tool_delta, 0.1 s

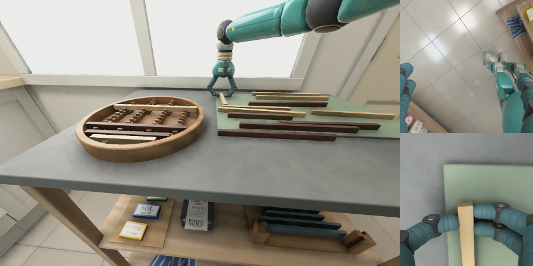R 96 188 596, 0 100 0, 100 0 0, 12, tips 0 -15 128, 12 14 130, -12 14 130. L -433 -118 -230, 1 100 0, 69 -1 72, 126, tips 0 75 145, 12 -74 147, -12 -74 147. Base. Head -46 33. Camera 195, 0 54 84, 100 0 0

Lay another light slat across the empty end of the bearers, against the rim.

R500500495500500500488t500505498i500495498m500495499 L500500500 B500500500 E500500
